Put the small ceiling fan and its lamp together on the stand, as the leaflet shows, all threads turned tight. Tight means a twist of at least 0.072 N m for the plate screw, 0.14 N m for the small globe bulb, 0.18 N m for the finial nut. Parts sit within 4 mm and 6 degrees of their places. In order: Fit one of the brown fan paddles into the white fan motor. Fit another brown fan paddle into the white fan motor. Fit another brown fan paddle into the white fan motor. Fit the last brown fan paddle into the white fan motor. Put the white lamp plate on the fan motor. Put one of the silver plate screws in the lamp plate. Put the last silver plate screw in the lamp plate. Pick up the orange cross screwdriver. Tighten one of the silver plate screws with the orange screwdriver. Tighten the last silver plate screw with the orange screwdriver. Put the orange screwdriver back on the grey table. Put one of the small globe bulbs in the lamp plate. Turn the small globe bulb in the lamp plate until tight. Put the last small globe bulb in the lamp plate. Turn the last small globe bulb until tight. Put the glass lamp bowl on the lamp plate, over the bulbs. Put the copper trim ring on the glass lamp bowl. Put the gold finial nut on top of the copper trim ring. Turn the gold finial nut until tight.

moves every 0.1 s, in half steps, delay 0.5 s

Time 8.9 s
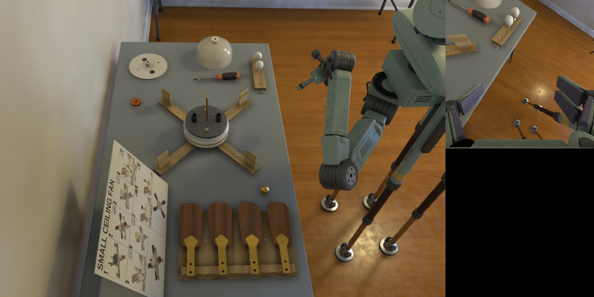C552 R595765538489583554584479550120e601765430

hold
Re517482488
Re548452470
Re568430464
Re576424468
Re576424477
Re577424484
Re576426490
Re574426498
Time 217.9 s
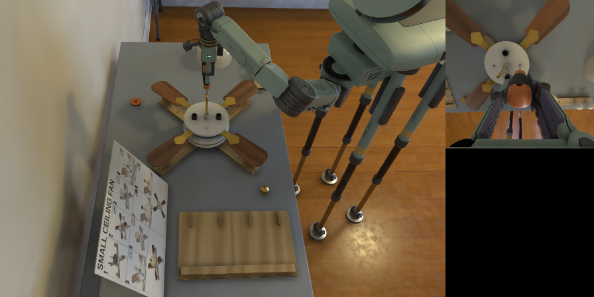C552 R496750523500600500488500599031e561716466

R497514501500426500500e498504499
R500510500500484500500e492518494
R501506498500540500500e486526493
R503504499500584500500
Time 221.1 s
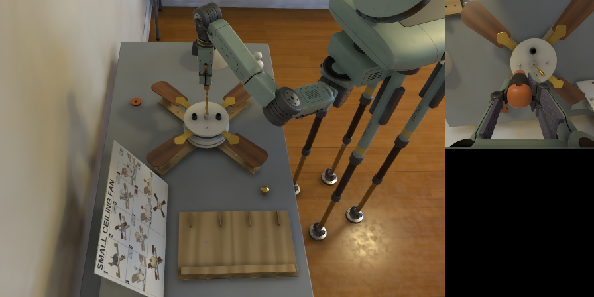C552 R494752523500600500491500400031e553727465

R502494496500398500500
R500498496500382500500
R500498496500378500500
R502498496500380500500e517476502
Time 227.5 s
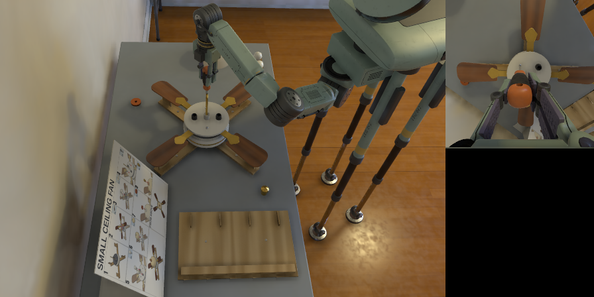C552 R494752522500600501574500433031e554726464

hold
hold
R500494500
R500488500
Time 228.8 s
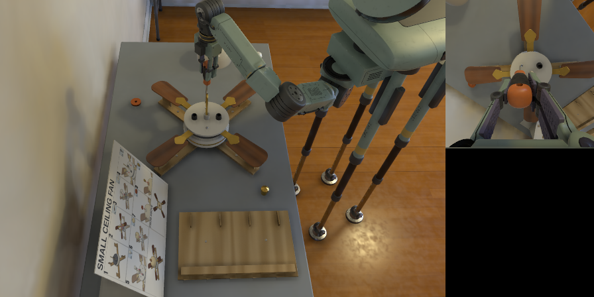C552 R495746528495600500568503427031e554721468

R518558611486530529500e444524557
R515562607487528527500e450516567
R515564603485526526500e447524577
R517568597483524525500e448526584
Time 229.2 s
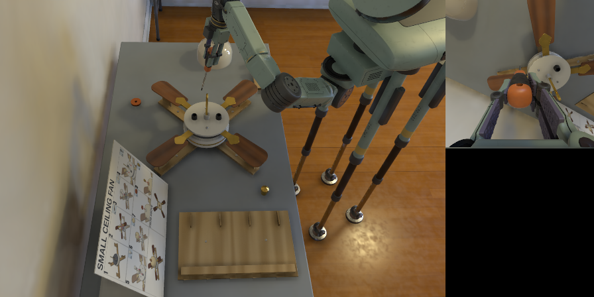C552 R497748546478598496553508416031e551719474

R514568587485522522500e461514581
R510562567489518517500
R508554548492512512500
R505546527495506506500
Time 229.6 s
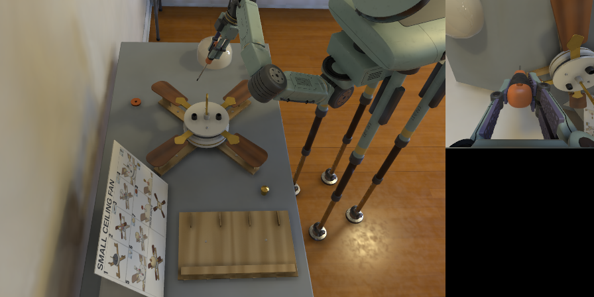C552 R501762572455589493530508405031e538722490

R502534510498502504500
R500522500
R500514500
R500506500
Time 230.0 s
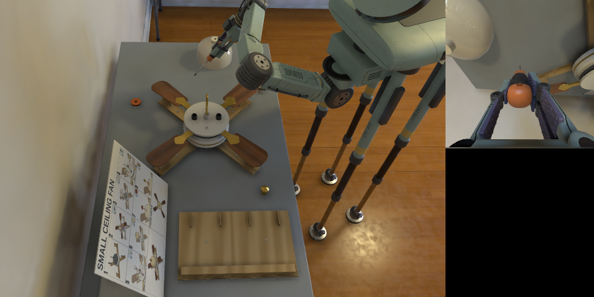C552 R504775589441580492515501401031e532725505

hold
hold
hold
R500502500
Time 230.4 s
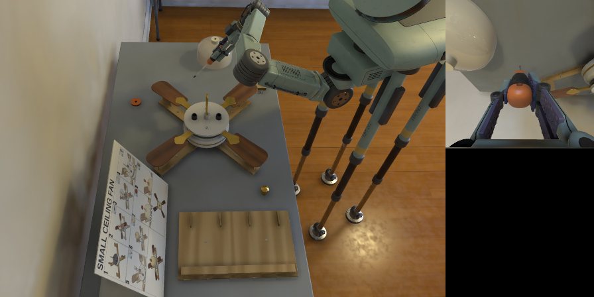C552 R505782591439579492513500401031e531726507

R500504500500500500508
R504510502
R508516502500500496500
R514524502501500494500
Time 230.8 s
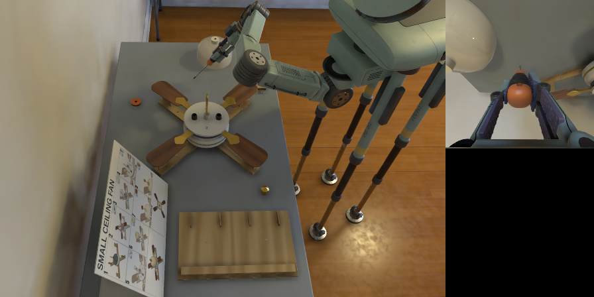C552 R505783591439579492513500401031e531726507

R521530502501500489500
R530538503502500486500
R531540504502500483500
R530542503502500481500
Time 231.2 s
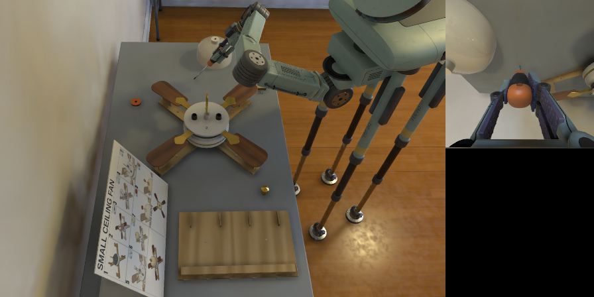C552 R505785591440580492513500401031e530727507

R527544504502500481500
R523546502503500484500e488538497
R519546502503500484500
R514540502502500486500
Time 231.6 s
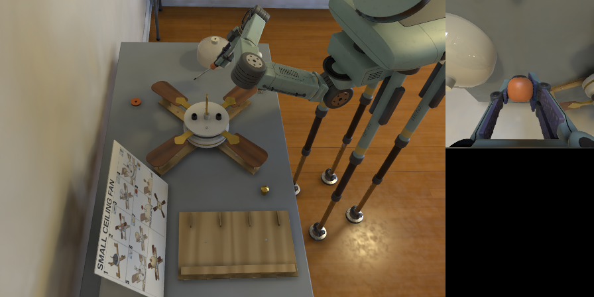C552 R510791592446584493513500401032e529730508

R511534501502500487500
R508532502501500489500
R504528500501500489500
R504522500502500492500
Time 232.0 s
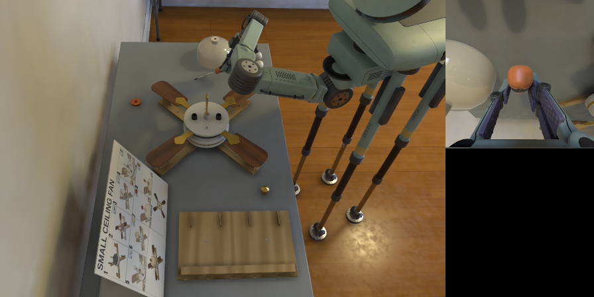C552 R516801593457590494513500401032e527736508

R503518499502500492500
R500514500
R500508500
hold
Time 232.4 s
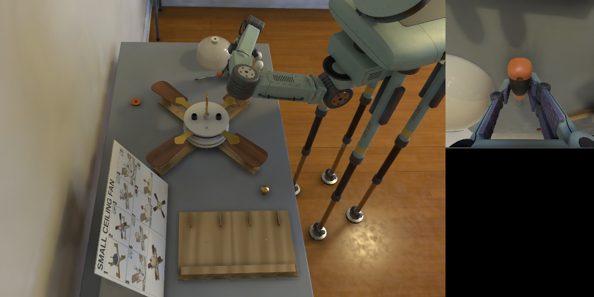C552 R518808593465594495513500401031e525742507

hold
R500500500
hold
R500500500500500500519
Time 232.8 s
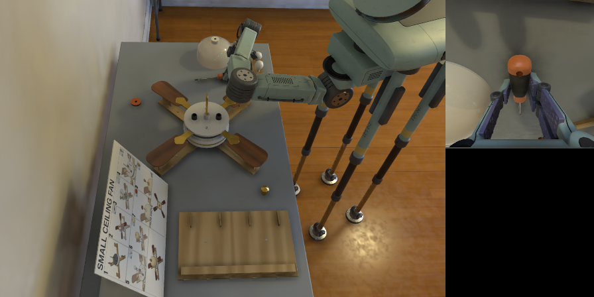C552 R518811593469595496513500401031e525745506

hold
hold
hold
hold
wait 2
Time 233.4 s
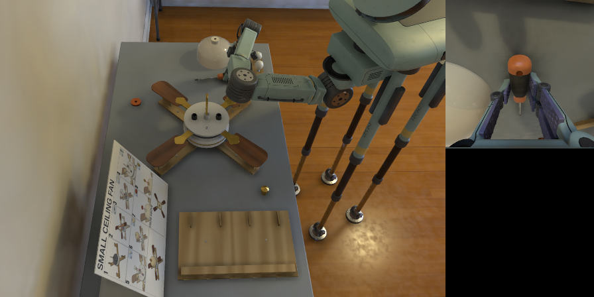C552 R518812593469595496513500401032e525745506

R502496501
R504490500
R508476502
R513462502501498498500
R522450504504492497500
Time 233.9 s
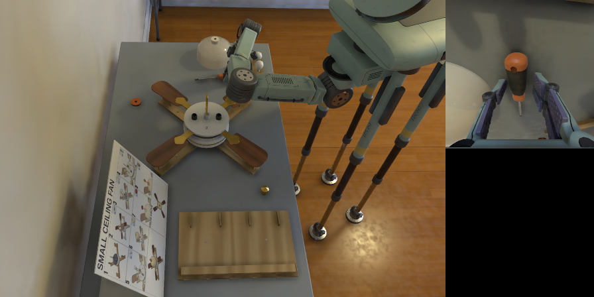C552 R518812593469595496513500401050e525745506

R534442508508484497506
R547442514513474495500
R558446517516462490500
R567454521517452484500
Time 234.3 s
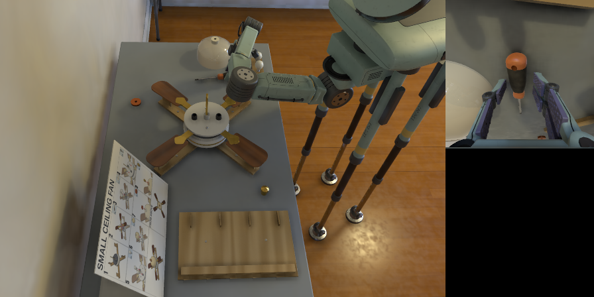C552 R519808593469595496513500401050e525744506

R573462524516444477500
R573476524509440471500e494504535
R568488524500442469500
R558500523495450469500
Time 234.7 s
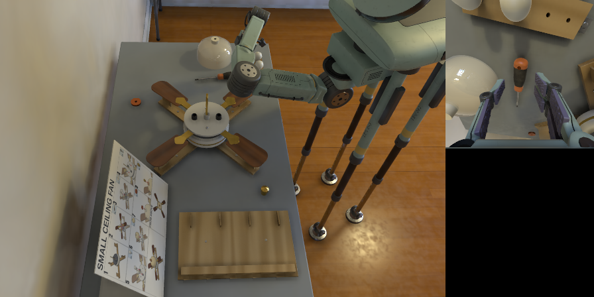C552 R528796595472596499528507404056e526739507

R546508520492460474500
R531510513493472481500
R518508509495484487500
R506506505497492492500
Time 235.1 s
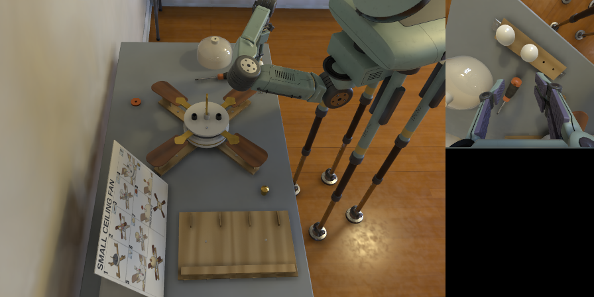C552 R543789600490599500565506424056e526737512

hold
R500500500
hold
R500500500
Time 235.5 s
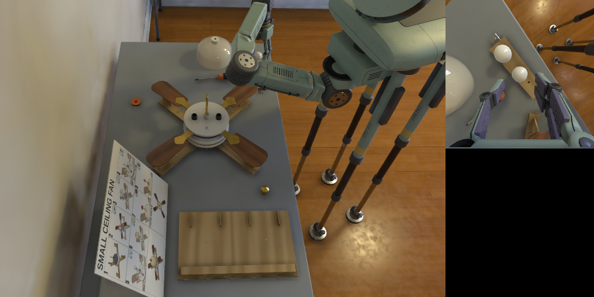C552 R552790604508599494583490444056e525738520

R500504500
R501510498
R501518498
R501524498499502502500
R501530498
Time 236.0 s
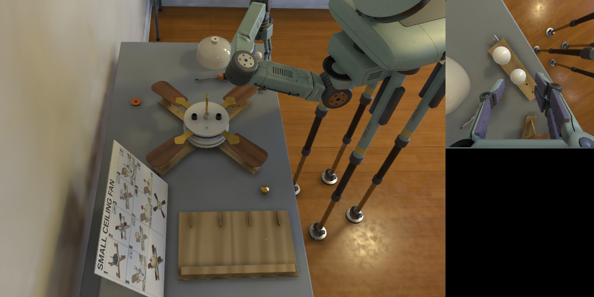C552 R552791604510599493583488446056e525739521

R501534498
R500532500
R500526500
R500516500
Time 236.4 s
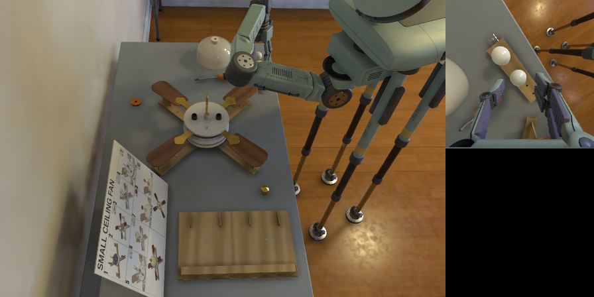C552 R552794604509599493583489445056e524740521

R500510500
hold
hold
R500500500502500501478
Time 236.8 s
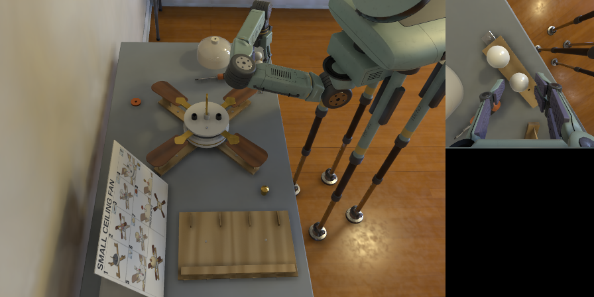C552 R552800604509599493583489445056e524743521

hold
hold
hold
hold
